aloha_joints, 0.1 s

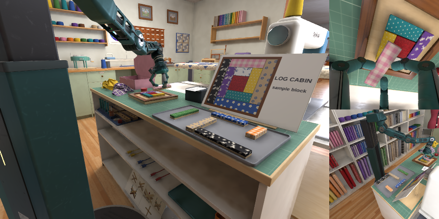R joints -4 58 34 -29 -112 -49, 638 -5 73, 15 2 -99, 65 75 11, 39, tips 0 -30 137, 23 13 136, -23 13 136. Torso joints 648. Base. Camera -315 -451 261, 87 39 -31, 41 -91 -1
[-0.077, 1.016, 0.601, -0.500, -1.963, -0.847, 0.26, 0.000, -0.030, 0.137, 0.023, 0.013, 0.136, -0.023, 0.013, 0.136, 0.648, 0.000, 0.000, 0.000]

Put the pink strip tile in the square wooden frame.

[-0.109, 1.023, 0.572, -0.624, -1.916, -1.139, 0.16, 0.000, -0.023, 0.133, 0.022, 0.010, 0.136, -0.022, 0.009, 0.135, 0.648, 0.000, 0.000, 0.000]
